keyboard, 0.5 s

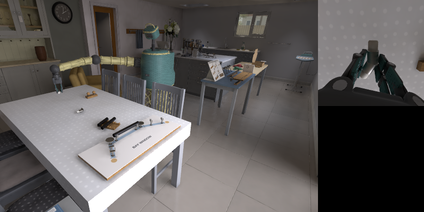R -1043 616 1736, 0 100 -1, 85 0 53, 33. Base. Camera 1483, 1 40 91, 100 -2 0

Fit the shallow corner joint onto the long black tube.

> a1 x32 B 0 0 2.4
